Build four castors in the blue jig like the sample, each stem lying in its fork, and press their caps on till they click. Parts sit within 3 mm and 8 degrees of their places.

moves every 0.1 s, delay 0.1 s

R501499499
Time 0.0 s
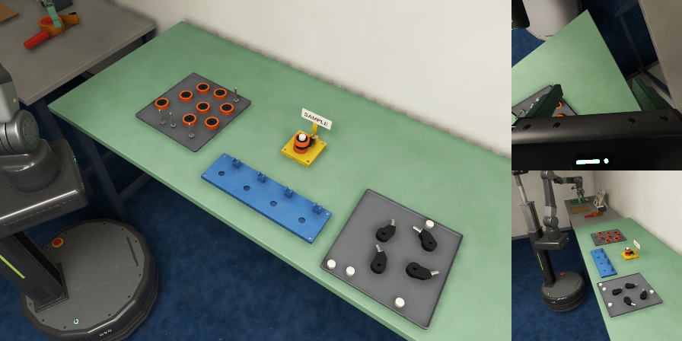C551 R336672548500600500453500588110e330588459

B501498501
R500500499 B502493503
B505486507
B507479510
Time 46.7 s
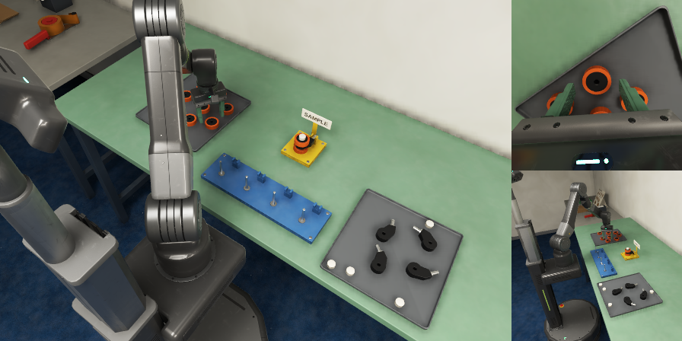C551 R464741501500600500409500458068e452612441

R500515498
R500509499500500500468
R501504499
R501501499
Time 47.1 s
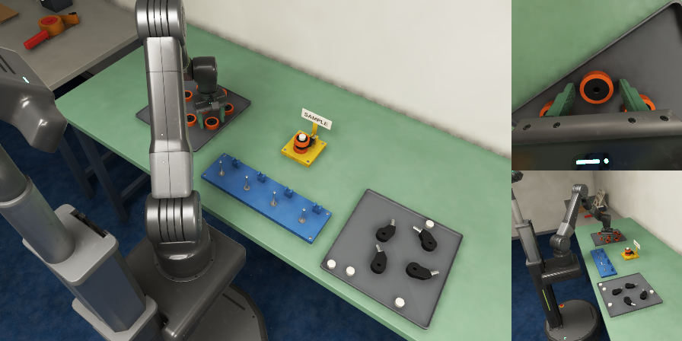C551 R464746501500600499409500458068e451615444

hold
hold
hold
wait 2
R500490499
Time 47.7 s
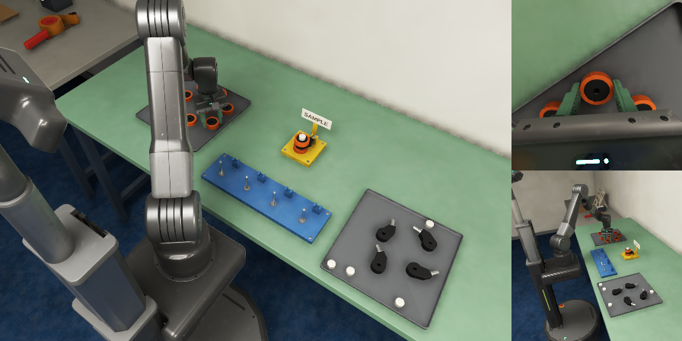C551 R464746501500600500409500458048e451615444

R500481497501501500500
R502475487501507500500
R505474477500514500500
R507478470500518500500
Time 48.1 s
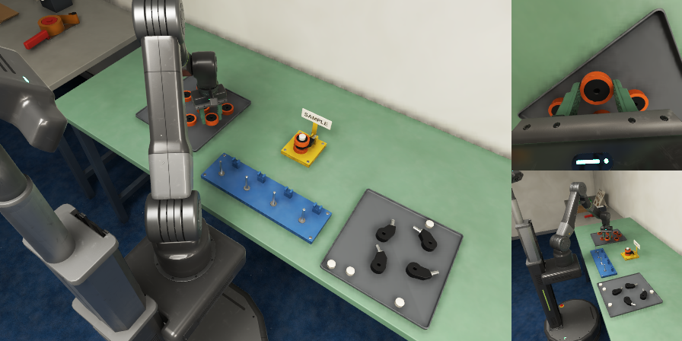C551 R465736496500600501405500468048e452608436

R507484465499518500500
R507488463499518500500
R508489462500519500500
R508490461500519500500
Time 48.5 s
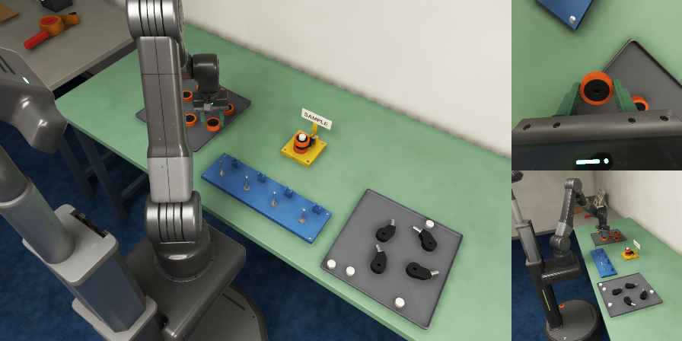C551 R468731483500600500400500492048e454602427

R508491461500518500500
R507491462500518500500
R507491462500519500500
R508491462499519500500
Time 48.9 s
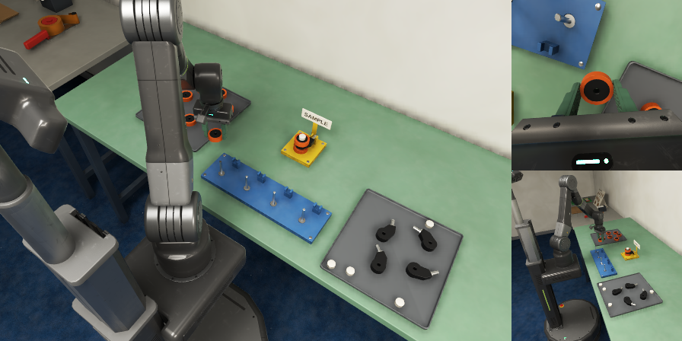C551 R472727464500600500403500525048e456593411

R508491462500518500500
R508493462500518500500
R507495463500517500500
R506499471499513500500
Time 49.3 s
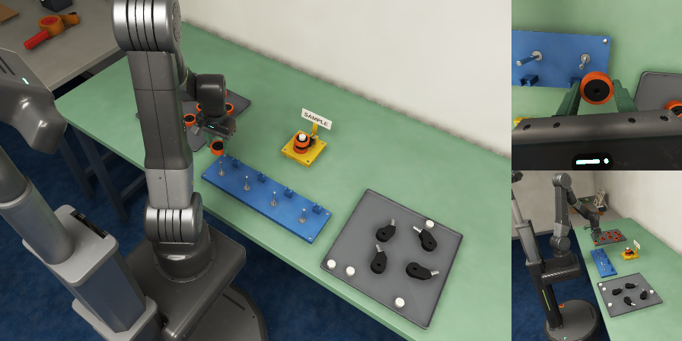C551 R475724449500600501412500548048e457590401

R504503481499509500500
R502503491
R501501497500501500500
hold
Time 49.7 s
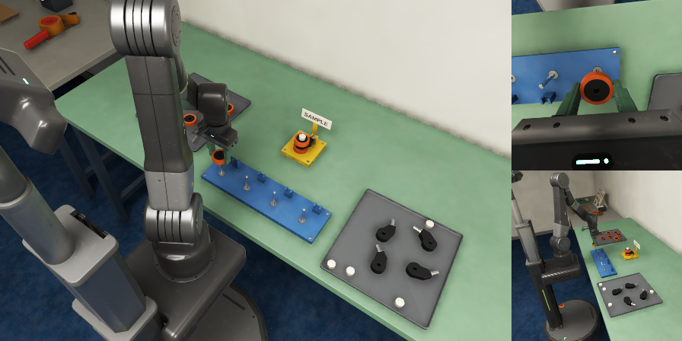C551 R476725442500600500418500557048e458588396

hold
hold
hold
R500500500
R500500501
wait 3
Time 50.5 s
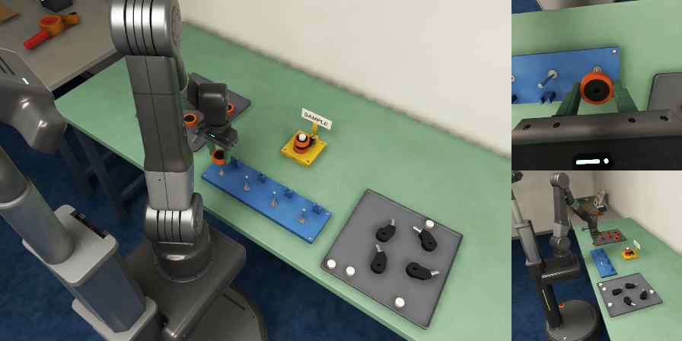C551 R476725443500600500418500557048e458588396

R499505499
R499511499
R500511500
R500509499
R500513499
